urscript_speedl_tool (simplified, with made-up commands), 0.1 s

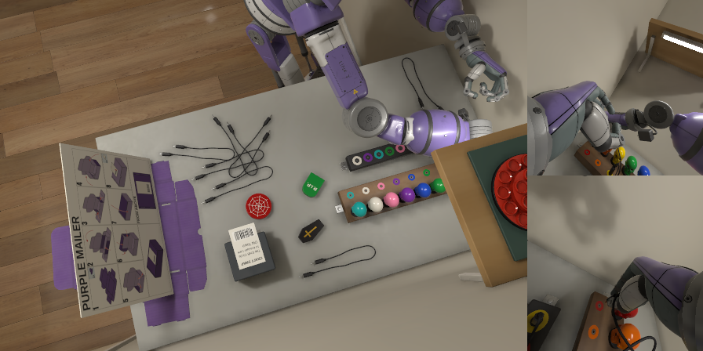R 654 1095 331, 8 99 -8, 99 -7 11, 0, tips 15 37 124, 16 57 126, 6 45 63, -10 44 55. L 588 957 434, -30 27 -91, -87 31 38, 11, tips 18 -29 106, 18 -65 108, 6 -43 74, -10 -40 66. Base. Camera 1181, 1 97 23, 100 -1 0

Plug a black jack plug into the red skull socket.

right: speedl(in_tool([-0.006, 0.006, 0.022, 0.00, 0.00, 0.00]), a=5)
right: rq_move(254)
right: set_thumb([0.000, 0.000, 0.000])
right: set_index([0.000, 0.000, 0.000])
right: set_middle([0.000, 0.000, 0.000])
right: set_ring([0.000, 0.000, 0.000])
left: speedl(in_tool([0.000, 0.000, 0.000, 0.00, 0.00, 0.00]), a=5)
left: rq_move(228)
left: set_thumb([0.000, 0.000, 0.000])
left: set_index([0.000, 0.000, 0.000])
left: set_middle([0.000, 0.000, 0.000])
left: set_ring([0.000, 0.000, 0.000])
set_base([0.000, 0.000, 0.00])
